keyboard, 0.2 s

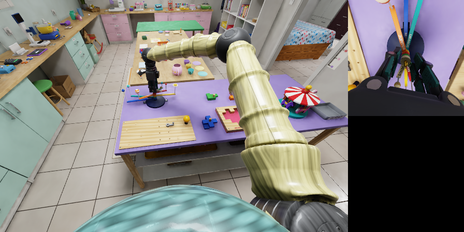R -145 561 796, 0 100 0, 13 0 99, 35. Base. Camera 678, 0 73 68, 100 0 0

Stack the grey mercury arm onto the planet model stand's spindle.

> d1 r24 s2
